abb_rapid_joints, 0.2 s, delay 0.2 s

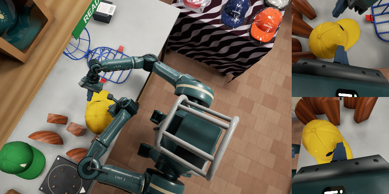R joints 64 23 -50 74 -88 77 -54, 566 -30 97, 4 72 -69, 100 1 6, 0. L joints 104 7 -100 112 -114 92 82, 426 -29 117, 59 7 -80, -32 -89 -32, 0. Torso joints 339. Base. Camera 188 68 1108, 8 -22 -97, -93 -37 1
T_ROB_R: MoveAbsJ [63.7,23.4,-50.0,73.9,-87.6,77.2,-53.6], vmax, fine, tool0;
T_ROB_R: g_MoveTo 0.0;
T_ROB_L: MoveAbsJ [103.9,6.8,-99.7,112.4,-113.9,91.7,81.7], vmax, fine, tool0;
T_ROB_L: g_MoveTo 0.0;
Set_torso [339.4];
Set_base [0.0,0.0,0.0];

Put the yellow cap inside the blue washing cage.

T_ROB_R: MoveAbsJ [68.7,12.7,-50.2,51.5,-83.3,82.4,-72.6], vmax, fine, tool0;
T_ROB_L: MoveAbsJ [102.6,-6.6,-104.5,103.9,-108.2,99.6,101.1], vmax, fine, tool0;
T_ROB_L: g_MoveTo 0.4;
